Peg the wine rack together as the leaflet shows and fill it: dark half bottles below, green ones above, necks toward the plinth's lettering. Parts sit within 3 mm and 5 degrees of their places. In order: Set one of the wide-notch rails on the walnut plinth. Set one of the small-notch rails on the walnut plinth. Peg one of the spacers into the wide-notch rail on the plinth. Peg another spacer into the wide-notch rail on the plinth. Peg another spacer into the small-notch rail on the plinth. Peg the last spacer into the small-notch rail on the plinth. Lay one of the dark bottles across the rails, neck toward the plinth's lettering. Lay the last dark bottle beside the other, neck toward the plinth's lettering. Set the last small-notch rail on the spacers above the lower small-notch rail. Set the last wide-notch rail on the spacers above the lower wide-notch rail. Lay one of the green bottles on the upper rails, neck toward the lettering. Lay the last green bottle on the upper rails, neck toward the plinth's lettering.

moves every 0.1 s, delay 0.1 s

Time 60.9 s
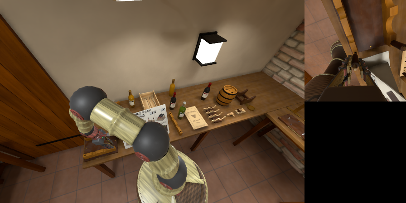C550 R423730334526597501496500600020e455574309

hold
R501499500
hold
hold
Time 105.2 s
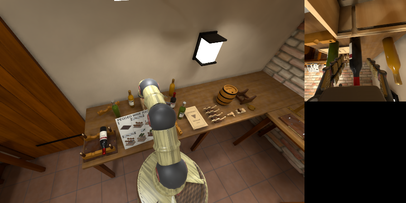C550 R540726444585550515482500598080e499612366

hold
R508503501
R516507503
R525513504
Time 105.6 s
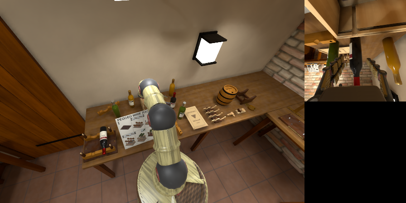C550 R541726445585550516482500598080e499613366

R529514505
R528515503
R525512503501500500460
R518509501501500500460
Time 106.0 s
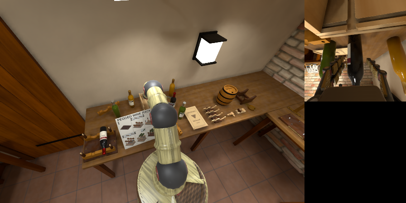C550 R551733447585550515482500598080e505618369

R511504500500500500460
R504500499500500500500
R501499499500500500460
R500498499500500500460
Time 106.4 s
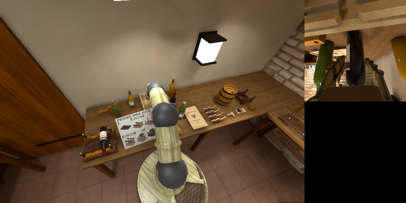C550 R556736447585550515483500599066e508621370

R501498498500500500460
R501498498500500500490
R501498498500500500490
R501498498500500500490
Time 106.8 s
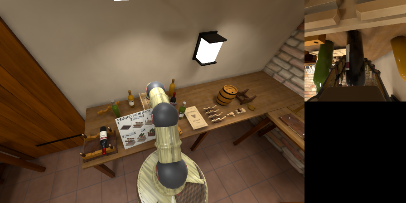C550 R557736448585550515483500598058e508621370

hold
hold
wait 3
R500490498
R500481498
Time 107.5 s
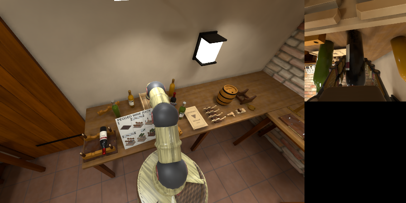C550 R557736447585550515483500598058e508621370

R498467499501500500500
R494457496502501501500
R487449491502502502500
R478445486503504504500
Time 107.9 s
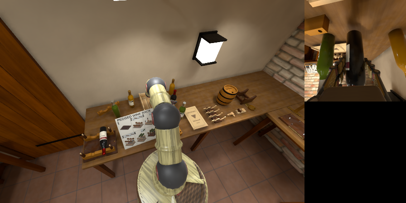C550 R555724446585551515483499599058e508612366

R466448481505505506500
R456454476507507508500
R448463471508508510500
R444469470509509511500
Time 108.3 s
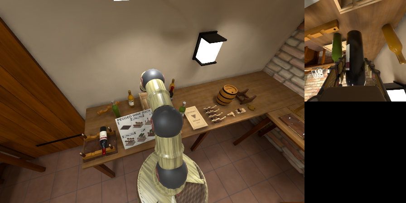C550 R541705438580558514491490599058e503592358

R441476469509510512500
R439480470509510512500
R438483471509509512500
R437485471509509513500
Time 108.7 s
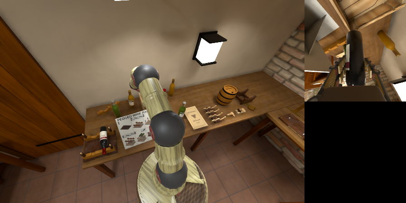C550 R517696426571569512506477597058e497579346

R437486472509510513500
R436486473509510513500
R435487474509509513500
R434487474509509513500
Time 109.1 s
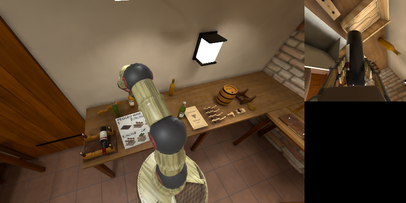C550 R492692415560579514523467591058e490571336

R434487474509509513500
R434487475510509513500
R435488475510509513500
R434490474509509513500
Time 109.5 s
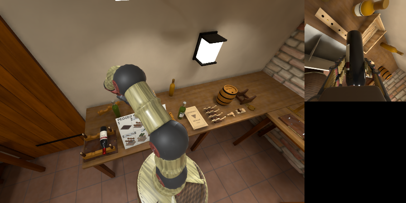C550 R466688405547586518540460582058e485566326

R434491474509509513500
R434493473509509513500
R435495472509509514500
R436497470510509514500
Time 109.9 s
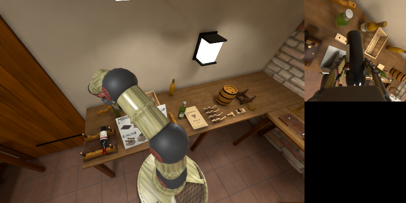C550 R439686395535591525557459571058e479564318

R437499468510509514500
R439502466509509513500
R441506464509508513500
R443511462509508513500
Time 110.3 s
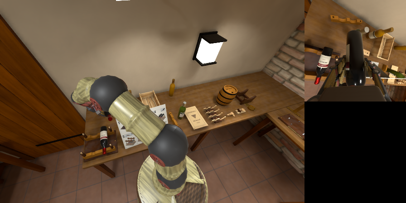C550 R414688382522592533573462557058e473565311

R448517459509508514500
R453523458509508514500
R460529458509508513500
R465534459508508512500
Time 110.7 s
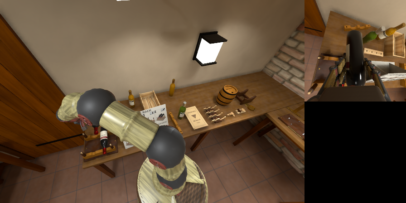C550 R394697366511589544585469543058e465571302

R472541463507507511500
R477547467506505509500
R485548474504503507500
R490545481502502505500
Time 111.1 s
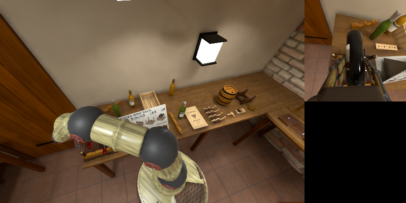C550 R383715352504586551592476531058e456582295

R495538488501501503500
R498532494
R500522497
R501515498
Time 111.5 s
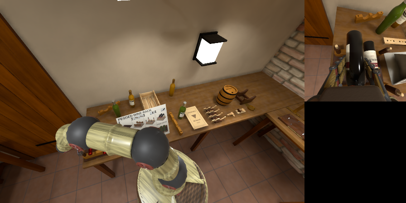C550 R381731348503585553593478530058e450594294

R500505499
hold
hold
R501496499501500501500
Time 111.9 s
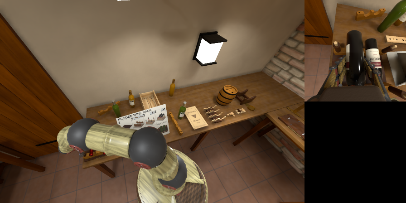C550 R381735348502585552593479530058e448598294

hold
hold
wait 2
R503496501
R503496502
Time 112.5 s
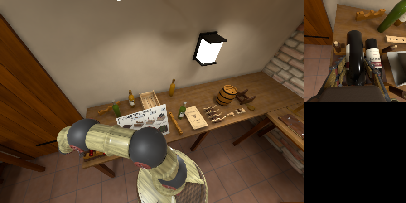C550 R381735347502585553593479530058e448598293

hold
hold
hold
R501499499
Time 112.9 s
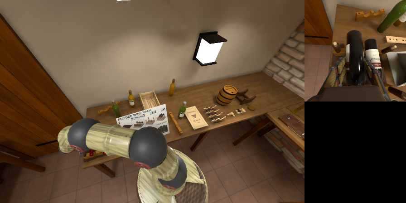C550 R381735348502585553593479530058e448598294

R502503499
R502509499
R501512499500500500500
R501513499
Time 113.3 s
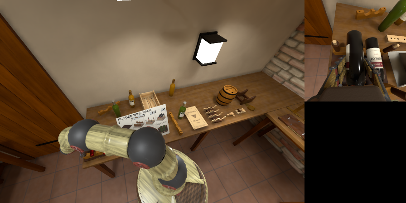C550 R381738348502585553593479530058e447600294

R501512499
R502509499
R502506500
R501503500
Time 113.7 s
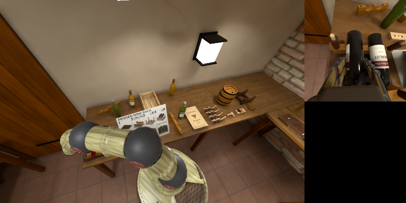C550 R381744348502585553593479530058e446605294

R502502499
R502501499
hold
hold
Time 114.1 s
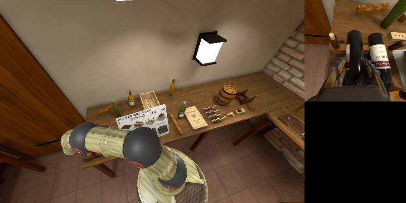C550 R380745348502585553593479529058e444606295

R502500499499500500510
R502499499
R502498499
hold
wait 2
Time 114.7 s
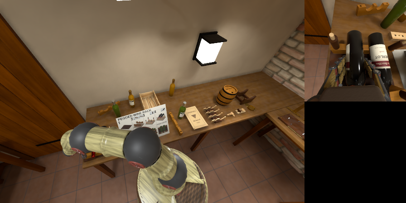C550 R380745348502585553593479529061e445606294

hold
hold
hold
R500492500
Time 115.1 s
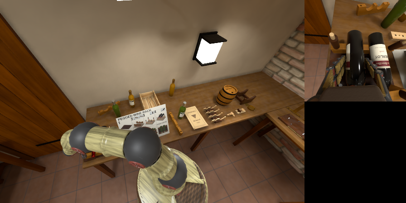C550 R381745348502585553593480529068e445606295

R499484499
R496474498
R496468496
R495460491
